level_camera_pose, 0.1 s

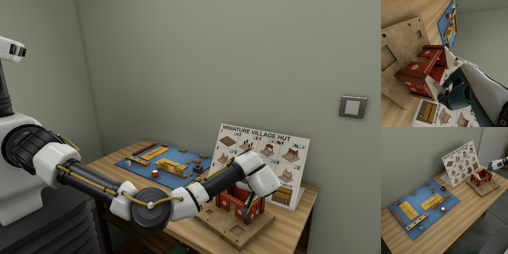R 211 523 743, 52 71 48, -67 -1 74, 3, tips 15 34 124, 16 58 126, 6 45 65, -10 42 58, -22 41 53. Base. Camera 665, -2 33 94, 100 5 0
R553631436552571548433499574003t500500500i500500500m500500500r500500500l500500500 B500500500

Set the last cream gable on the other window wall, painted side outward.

R552631436552571548433499574001t501508498i501492498m500499500l500500501
